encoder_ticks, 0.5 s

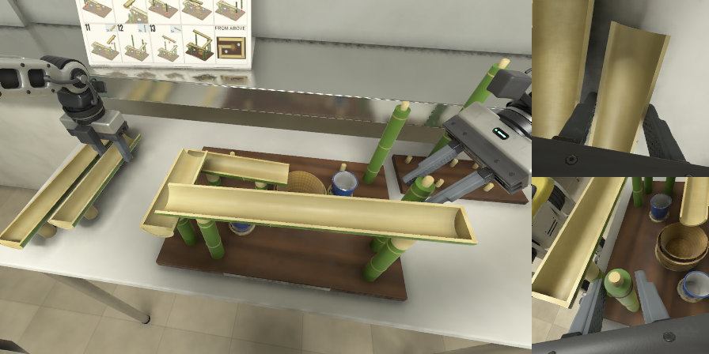R joints 94 65 -103 105 -44 72 -86, 360 -182 209, -30 65 -70, 91 42 0, 34. L joints 91 53 -124 65 -74 61 7, 500 433 49, 0 1 -100, -2 -100 -1, 51. Torso joints 446. Base. Head 8 52. Camera 115 10 512, 62 8 -78, 14 -99 0
3117,2791,872,3246,1544,2870,1064,34,3085,2646,642,2786,1201,2744,2129,51,446,0,0,2048,2136,2634

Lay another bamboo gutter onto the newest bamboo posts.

3161,2825,913,3141,1574,2968,1082,34,3208,2694,666,2857,1176,2870,2065,41,446,0,0,2048,2135,2633
